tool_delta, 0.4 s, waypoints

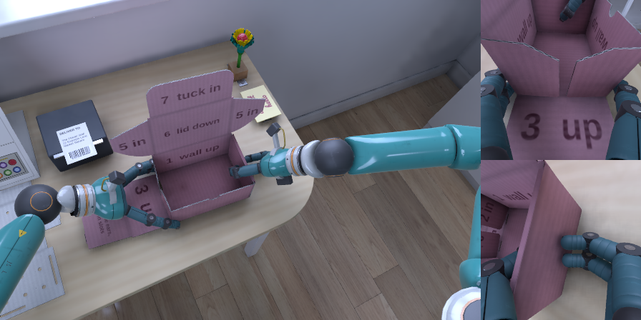R 70 720 362, -70 68 22, 66 49 57, 7, tips 0 -16 129, 12 8 126, -12 8 125. L -89 719 293, 85 43 32, 36 -2 -93, 126, tips 0 76 145, 12 -69 148, -12 -67 148. Base. Camera 746, 9 88 47, 99 -11 0

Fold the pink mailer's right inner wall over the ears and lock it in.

R500500499500500500498t500499500i500499500m500499500 L499499500500500500498t500499500i500496499m500509499 B500500500
